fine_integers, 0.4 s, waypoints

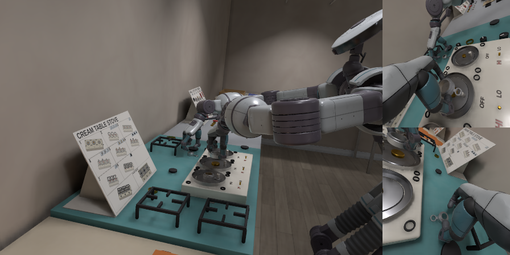R 816 -131 31, 1 1 -100, 49 87 2, 25, tips 24 26 133, 25 90 135, 9 54 93. L 651 80 92, 2 -1 -100, -68 73 -2, 30, tips 23 -23 137, 24 -92 137, 9 -56 78. Base. Camera 480 1356 532, 22 -95 -24, -97 -24 8
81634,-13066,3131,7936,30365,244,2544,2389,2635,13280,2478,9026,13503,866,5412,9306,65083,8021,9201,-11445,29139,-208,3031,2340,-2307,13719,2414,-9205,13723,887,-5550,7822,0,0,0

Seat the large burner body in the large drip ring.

81640,-13050,3126,7935,30365,241,2597,2392,2568,13343,2434,8989,13541,875,5429,9286,64962,7994,8760,-11538,29110,-195,1516,2382,-3204,13574,2502,-8345,13471,887,-5553,7812,-1,7,-1
